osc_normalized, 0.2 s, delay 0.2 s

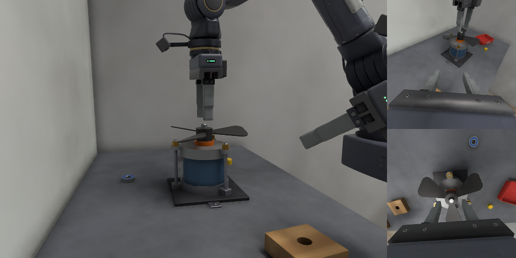R 511 -279 174, 0 0 -100, -24 -97 0, 50. L 443 -35 157, 35 -77 -53, -91 -41 0, 56. Base. Camera 790 268 235, -41 -90 -15, -91 42 -1

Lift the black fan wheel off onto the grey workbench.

[-0.002, 0.001, -0.045, 0.000, 0.000, 0.000, 0.09, 0.000, 0.000, 0.000, 0.000, 0.000, 0.000, -0.01, 0.000, 0.000, 0.000]
